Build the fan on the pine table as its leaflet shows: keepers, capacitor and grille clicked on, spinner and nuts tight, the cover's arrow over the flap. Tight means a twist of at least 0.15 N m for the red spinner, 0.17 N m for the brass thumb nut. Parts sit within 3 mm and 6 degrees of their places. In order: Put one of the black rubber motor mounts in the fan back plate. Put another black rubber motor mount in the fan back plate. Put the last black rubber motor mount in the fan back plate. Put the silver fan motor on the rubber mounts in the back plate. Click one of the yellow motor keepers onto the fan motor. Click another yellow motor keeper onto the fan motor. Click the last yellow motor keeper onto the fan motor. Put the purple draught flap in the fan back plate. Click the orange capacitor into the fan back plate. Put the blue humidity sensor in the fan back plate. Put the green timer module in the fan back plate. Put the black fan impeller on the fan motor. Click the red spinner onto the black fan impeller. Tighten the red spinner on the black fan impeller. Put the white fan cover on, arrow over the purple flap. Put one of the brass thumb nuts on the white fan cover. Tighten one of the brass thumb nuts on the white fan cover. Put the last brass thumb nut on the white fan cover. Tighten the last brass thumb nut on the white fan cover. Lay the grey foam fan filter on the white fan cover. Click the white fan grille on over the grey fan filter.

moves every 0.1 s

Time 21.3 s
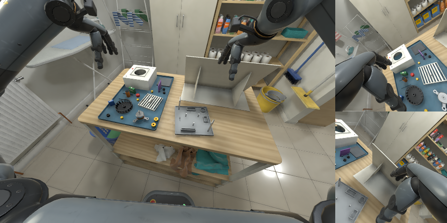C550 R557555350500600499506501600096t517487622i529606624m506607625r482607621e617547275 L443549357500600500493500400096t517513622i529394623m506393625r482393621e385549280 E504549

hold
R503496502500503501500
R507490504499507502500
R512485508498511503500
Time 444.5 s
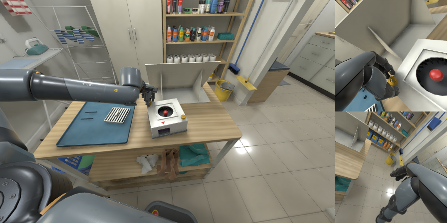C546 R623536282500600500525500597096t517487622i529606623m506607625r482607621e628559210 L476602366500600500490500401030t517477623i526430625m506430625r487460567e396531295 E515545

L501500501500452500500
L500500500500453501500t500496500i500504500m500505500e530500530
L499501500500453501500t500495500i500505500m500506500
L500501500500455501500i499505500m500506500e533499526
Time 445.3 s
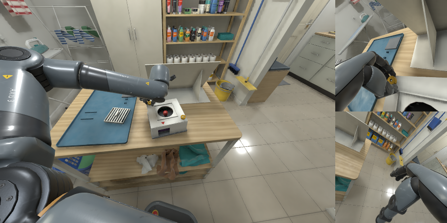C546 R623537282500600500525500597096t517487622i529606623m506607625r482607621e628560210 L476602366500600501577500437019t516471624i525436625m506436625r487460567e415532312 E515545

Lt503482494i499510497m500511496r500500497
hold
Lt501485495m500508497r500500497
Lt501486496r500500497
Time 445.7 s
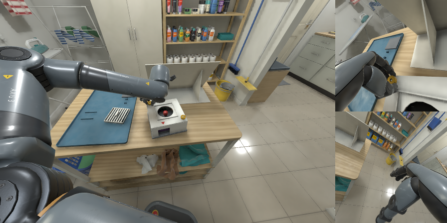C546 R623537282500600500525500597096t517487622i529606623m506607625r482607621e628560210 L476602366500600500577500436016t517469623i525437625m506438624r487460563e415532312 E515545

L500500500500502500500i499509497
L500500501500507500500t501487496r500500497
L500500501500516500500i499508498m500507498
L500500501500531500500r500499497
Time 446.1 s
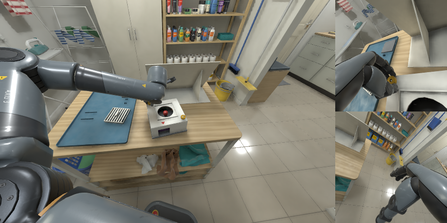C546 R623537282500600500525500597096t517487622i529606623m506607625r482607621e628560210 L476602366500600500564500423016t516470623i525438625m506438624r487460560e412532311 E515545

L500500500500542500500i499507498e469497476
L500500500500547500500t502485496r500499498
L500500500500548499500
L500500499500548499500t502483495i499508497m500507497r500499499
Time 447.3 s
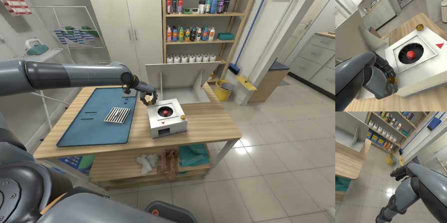C546 R623537282500600500525500597096t517487622i529606623m506607625r482607621e628560210 L476603366500600500407500463016t517470623i525438624m506438625r486457556e395530294 E515545

L500499499500538500500
L500499499500543500500
L500499499500542500500t501490498i500505499m500504499
L500499499499533500500t500499500i500501500m500501500
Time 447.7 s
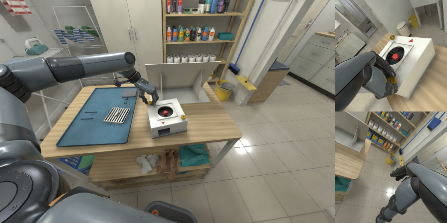C546 R623536282500600500525500597096t517487622i529606623m506607625r482607621e628560209 L476602366501600500402501522016t517471623i525437624m506438625r486457556e401536302 E515545

L500499499499517501500t500501500i500499500m500499500
L500498499500499501500t500501500i500498500m500498500
L500497499500482501500t500501500i500498500m500497500
L500498499500466501500t500501500i500497500m500497500
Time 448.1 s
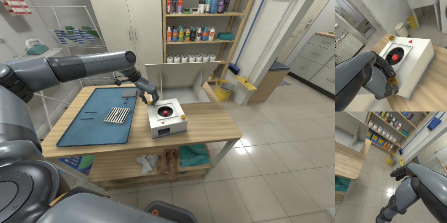C546 R623537282500600500525500597096t517487622i529606623m506607625r482607621e628560210 L476602366499600500401499512021t516473624i525435625m506436625r486457556e402537303 E515545

L500500499500458500500t500504500i500495500m500494500r500501503
L500501500500458500500t500505500r500501505e483486476
L500501500500460500500t500502500r500500506
L501500500501462500500r500501506
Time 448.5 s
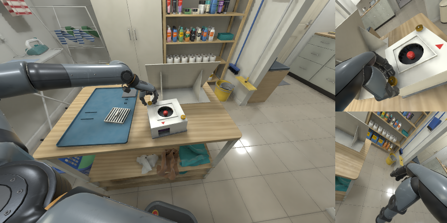C546 R623537282500600500525500597096t517487622i529606623m506607625r482607621e628560210 L476602366499600499413499451030t516477624i526431625m506430625r487458562e395532294 E515545

L501500500501464500500i500499500r500501505
L501500500501464499500r500501504
L500501500501462499500
L500501500501459500500
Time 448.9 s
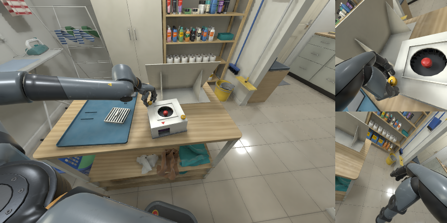C546 R623537282500600500525500597096t517487622i529606623m506607625r482607621e628560210 L476602366500600500452500412030t516476624i526430625m506430625r487459566e393532291 E515545

L501500501500456500500
L501500502500454500500e515503521
L500500501500453500500
L500500501500452501500t500497500i500502500m500503500
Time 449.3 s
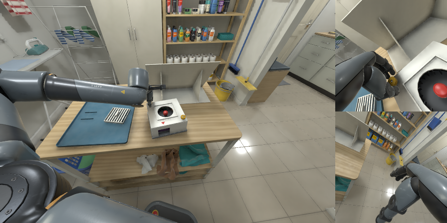C546 R623537282500600500525500597096t517487622i529606623m506607625r482607621e628560210 L476602366501600500520500402030t516476624i526430625m506430625r487459566e398534299 E515545

L500501501500452501500t500494500i500505500m500506500e533501531
L499502500499453501500
L499502500499462501500t500495500i500505500m500506500
L500501500499473501500t501498499i500501500m500502499
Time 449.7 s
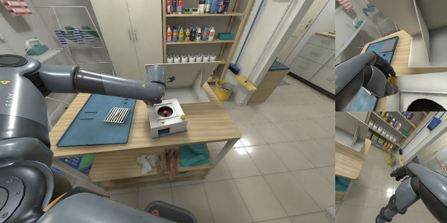C546 R623537282500600500525500597096t517487622i529606623m506607625r482607621e628560210 L476602366501600500573500432020t515472624i525436625m506436625r487459566e411535311 E515545

L500501500500486501500t502489497i500504499m500505498r500500499
L500501500500495501500t504479493i499508497m500509495r500500497
Lt505475491i499511496m500512494
Lt504475491i499511496r500500497
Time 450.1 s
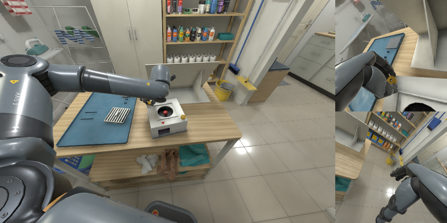C546 R623537282500600500525500597096t517487622i529606623m506607625r482607621e628560210 L476602366500600501579501438016t516470623i525437624m506438624r487459564e414536313 E515545

L499500501499501500500t504473490i499512496m500513495r500500497
L499500501499507500500
L500500501500515500500r500500497
L500500501500528500500t504475491i499511497m500511495r500500497e481495486
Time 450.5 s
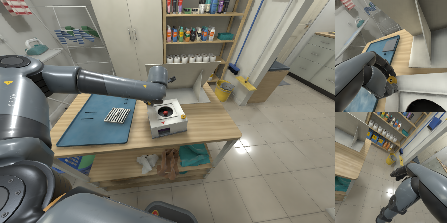C546 R623537282500600500525500597096t517487622i529606623m506607625r482607621e628560210 L476603366500600500567500426015t516469623i525437624m506438624r487459560e412536312 E515545

L500500501500540500500t503477492i499509497m500510495
L500500500500547500500t503480493m500509496r500499497
L500500500500549500500t503481494i499507498m500508497
L500500500500549500500t502482495
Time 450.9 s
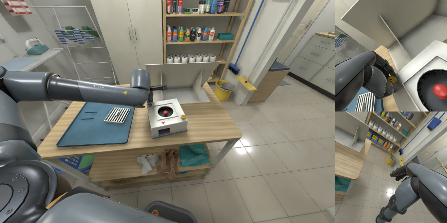C546 R623537282500600500525500597096t517487622i529606623m506607625r482607621e628560210 L477603366500600500505500400016t517470623i525437624m506438624r487458557e400535301 E515545

L500500500500548500500t502483495m500507497r500499499e480494474
L501500500500546500500t501484495
L501500500500544499500i499507498m500507497
L500500500500541499500t501485495
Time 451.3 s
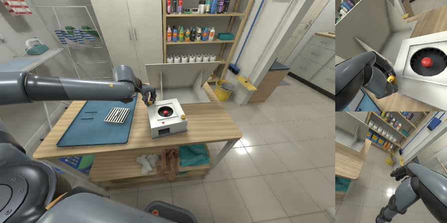C546 R623537282500600500525500597096t517487622i529606623m506607625r482607621e628560210 L476603366500600499441499419016t517470623i525437624m506438624r486457556e393532292 E515545

L500500500500537499500
L500500500500536500500t501484495
L500500500501536500500t501482495i499508498m500508497
L500500500500536500500t501481494i499508497
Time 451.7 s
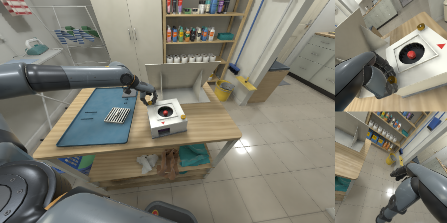C546 R623537282500600500525500597096t517487622i529606623m506607625r482607621e628560210 L476603366500600500408500461016t517470623i525437624m506438624r486457556e394532293 E515545

L500499499500539500500
L500499499500544500500t501482494
L501499499500543500500t501489497i500505499m500505498
L501499499499534500500t500498500i500501500m500501500
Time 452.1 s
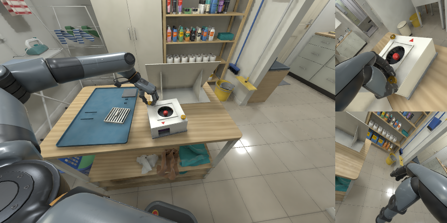C546 R623537282500600500525500597096t517487622i529606623m506607625r482607621e628560209 L476603366500600501401500514016t517470623i525437624m506438625r486457556e401537302 E515545

L501499499499519501500t500501500i500499500m500499500
L501498499500501501500t500501500i500498500m500498500
L500497499500484501500t500501500i500497500m500497500
L499498499499467501500t500501499i500497500m500497500
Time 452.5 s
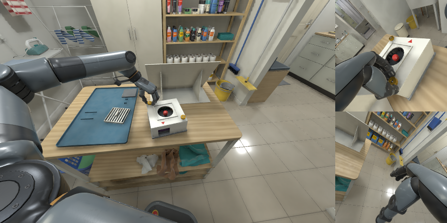C546 R623537282500600500525500597096t517487622i529606623m506607625r482607621e628560210 L476602366500600500401500513022t517474624i525434624m506435625r486457556e401537303 E515545

L499500499499458501500t500503499i500496500m500494500r500501503
L500500499500458500500r500502506
L500500500501460500500t500502500r500503507
L500501500500462500500r500501506e491492485
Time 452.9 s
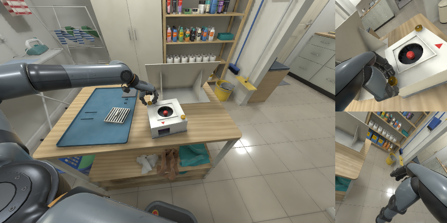C546 R623537282500600500525500597096t517487622i529606623m506607625r482607621e628560210 L476602366499600500412499453029t517476623i526431624m506430625r487460563e394533294 E515545

L501500500500463500500r500500504
L501500500501463500500r500499503
L500501500501461500500i500499500r500500502
L500501500501458500500
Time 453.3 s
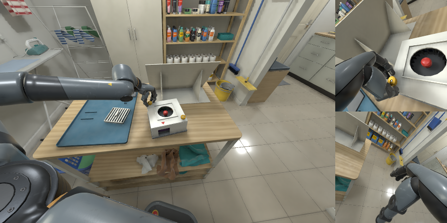C546 R623537282500600500525500597096t517487622i529606623m506607625r482607621e628560210 L476602366500600499445499416029t517476623i526431624m506430625r487460566e392533291 E515545

L501500501501456500500
L501500502501454500500e515504521
L500500501500453500500
L500500501500452501500t500499500i500501500m500502500
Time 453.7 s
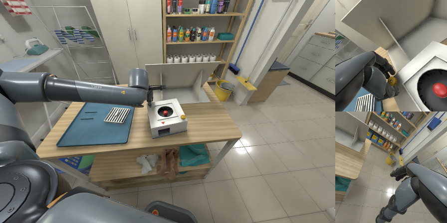C546 R623537282500600500525500597096t517487622i529606623m506607625r482607621e628560210 L477602366501600500520499402030t517476623i526430624m506430625r487460567e398535299 E515545

L499501501500452501500t500496500i500504500m500505500e533502531
L499501501499453501500m500505500
L499501500499462502500t500496500i500504500m500505500
L500501500499474502500t500497500i500504500m500504500
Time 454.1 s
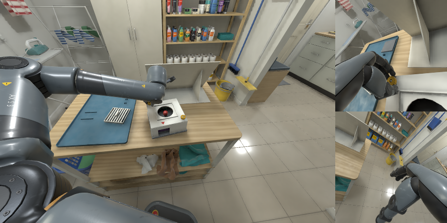C546 R623537282500600500525500597096t517487622i529606623m506607625r482607621e628560210 L476602366501600500573500431021t515472623i525434624m506436625r487460567e411537311 E515545

L500501500500486501500t501502500i500504500
L500500500500495501500t502498500i500501500m500502499
Lt504486497i500505499m500507497r500500498
Lt505475492i499510497m500512495r500500497
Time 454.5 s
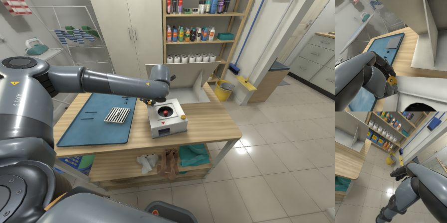C546 R623537282500600500525500597096t517487622i529606623m506607625r482607621e628560210 L476602366500600500578500438018t515471623i525436624m506437624r487460566e414537313 E515545

Lt505471489i499513496m500514494
L500500501500506500500t504471489i499514495m500515493r500500497
L500500501500514500500t504474490m500514494r500500497
L500500501500528500500t504476491i499513495e481495486
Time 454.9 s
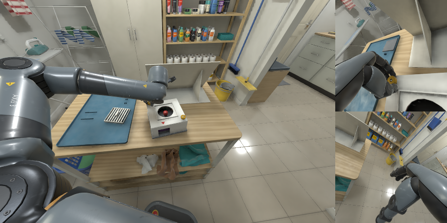C546 R623537282500600500525500597096t517487622i529606623m506607625r482607621e628560210 L476603366500600500568500426015t516470623i525437624m506438624r487460562e412537312 E515545

L500500501500541500500t504477492i499511496m500512495r500500497
L500500500500547500500t503479493i499510497m500511496
L501500500500548500500t502480494i499509498m500509497r500500497
L501500500500548500500t501482494i499508497r500499498
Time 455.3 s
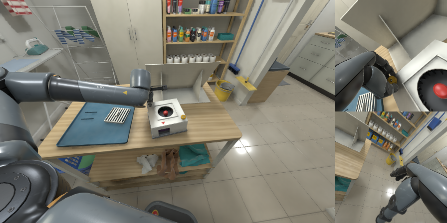C546 R623537282500600500525500597096t517487622i529606623m506607625r482607621e628560210 L477603366499600499504499400016t516470623i525437624m506439625r487460559e400536301 E515545

L501500500500548499500t501483495i499508498m500508497r500499498e479493473
L501500499500546499500t501485496i499507498m500507497
L501500499500544499500r500499499
L501500499500541499500t501486496
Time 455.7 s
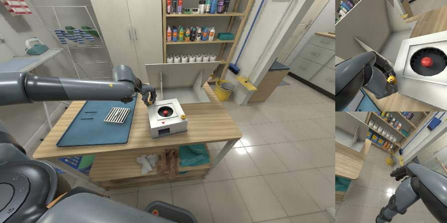C546 R623537282500600500525500597096t517487622i529606623m506607625r482607621e628560210 L476603366500600499440499420016t516470623i525437624m506438625r487458557e393533292 E515545

L500500499500538500500i500506498r500499499
L500500499501536500500t501487496m500507497r500499499
L500500499500536500500
L500500499500537500500t501486496i500507498
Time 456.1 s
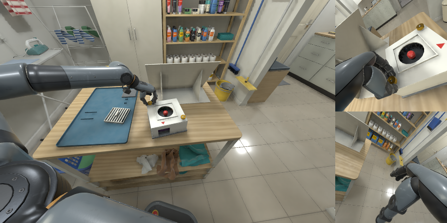C546 R623537282500600500525500597096t517487622i529606623m506607625r482607621e628560210 L476603366499600500407500463016t516470623i525436624m506438625r486457556e394532293 E515545

L500499499500539500500t501484495i499508498m500508497
L500499499500543500500t501482494i499509497m500509496
R500500500 L500499499499542500500t500490497i500505498m500505498
L500499499499533500500t500499500i500501500m500501500
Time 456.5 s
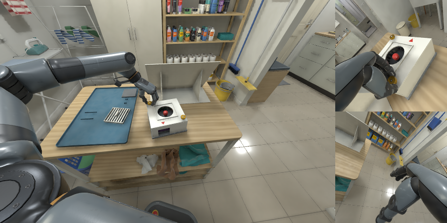C546 R623537283500600500525500597096t517487622i529606623m506607625r482607621e628560209 L476603366500600500402500522017t516471623i525437624m506438625r486457556e401537302 E515545

L500499498500517500500t500501500i500499500m500499500
L500497498500499500500t500501500i500498500m500498500
L500497499500481500500t500501500i500497500m500497500
L500499500500465501500t500501500i500496500m500497500
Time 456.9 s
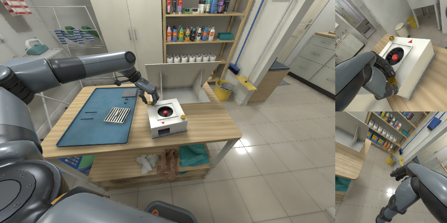C546 R623537283500600500525500597096t517487622i529606623m506607625r482607621e628560210 L476602366500600500401500511022t516473624i525434624m506435625r486457556e401538303 E515545

L500500500500458501500t501504500i500496501m500494500r500501503
R500500499 L501500500501458500500t501503500i500497500r500502506
L501500500501460500500r500502508
L501500500501462499500
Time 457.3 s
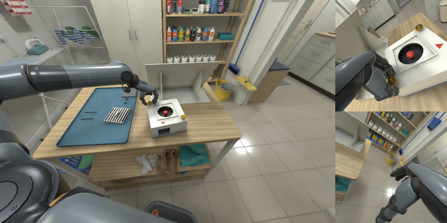C546 R623537282500600500525500597096t517487622i529606623m506607625r482607621e628560210 L476602366499600499409499458029t517476624i526431625m506430625r487459562e394534294 E515545

L501500500501463499500r500500505
L501500500501462499500r500500503e496499494
L501500500501461500500
L501499500501459500500
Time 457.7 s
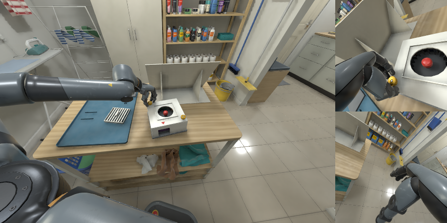C546 R623537282500600500525500597096t517487622i529606623m506607625r482607621e628560210 L476602366499600499453499412030t517476623i526431624m506430625r487460567e393534292 E515545

L501500501500456500500
L501500501500453500500e516504522
L501500501501452500500
L500500501501452500500t500497500i500502500m500504499
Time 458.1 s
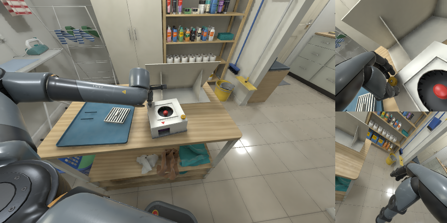C546 R623537282500600500525500597096t517487622i529606623m506607625r482607621e628560210 L477602366500600500513500401030t517476623i526431624m506430625r487460567e399536300 E515545

L500501501500452500500t500495500i500504500m500506499e531504530
L500501500499454501500m500506500
L500501500499464502500t500496500i500504500m500505500
L500501500500475501500t500501500i500504500
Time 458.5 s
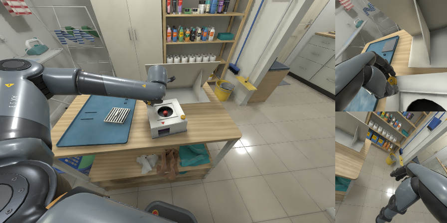C546 R623537282500600500525500597096t517487622i529606623m506607625r482607621e628560210 L476602366500600500573500432020t515472624i525435624m506436625r487460567e411538311 E515545

L500501500500488501500t501495499i500501500m500502499
Lt504484495i500506498m500507497r500500498
L500501500499501500500t506473490i499511496m500512494r500500497
Lt505470489i499512496m500514494
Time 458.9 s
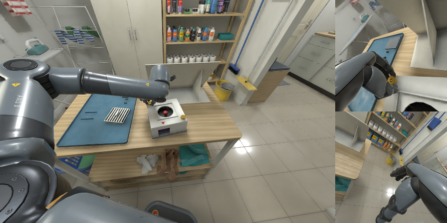C546 R623537282500600500525500597096t517487622i529606623m506607625r482607621e628560210 L476603366500600500577500436017t516470623i525437624m506437624r487459565e413539313 E515545

Li499513496m500514494r500500497
Lr500500497
L500500501500501500500t504474490i499512496
L500501501500506500500t503476491i499511496m500512495r500500497
